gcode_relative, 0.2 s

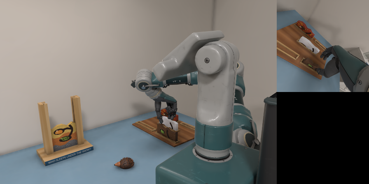R 470 -386 98, -11 -2 -99, -16 -99 4, 39, tips 15 20 125, 24 73 126, 6 73 125, -10 40 66, -22 39 60. Base. Camera -169 440 516, 67 -69 -27, -72 -69 -3

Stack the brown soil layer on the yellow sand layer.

G91 G1 X-0.4 Y0.1 Z-4.3 A0.0 B0.0 C0.0 S38.8
